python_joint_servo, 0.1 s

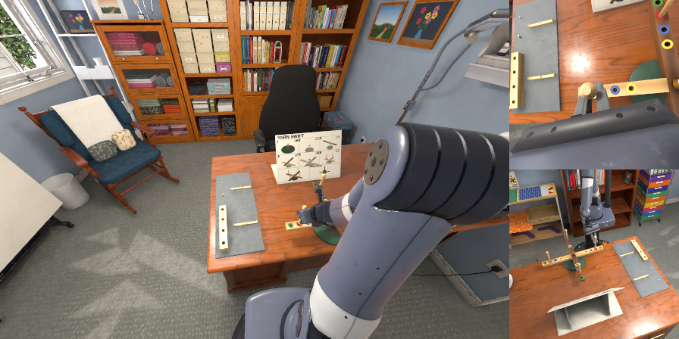R joints 21 22 126 77 21 71, 424 -57 930, 53 17 -83, 30 -95 -1, 11. Torso joints 511. Base. Camera 24 152 1544, 74 -1 -67, -2 -100 0
arm.servo_j([0.368, 0.380, 2.192, 1.338, 0.367, 1.239])
arm.gripper.move(0.011)
torso.move(0.511)
base.move(0.000, 0.000, 0.000)

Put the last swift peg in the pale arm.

arm.servo_j([0.364, 0.384, 2.191, 1.344, 0.363, 1.236])
arm.gripper.move(0.000)
